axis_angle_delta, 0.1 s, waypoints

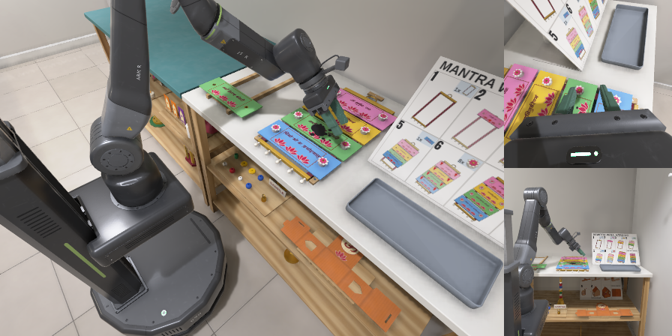R 539 -328 106, 23 -65 -72, -94 -35 2, 46. Base. Camera 5 -586 551, 43 49 -75, 76 -65 1

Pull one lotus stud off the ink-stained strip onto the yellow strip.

position: 2.0 1.5 -0.5; rotation: 0.53 -0.18 0.83 3.7
base: 0.0 0.0 0.0
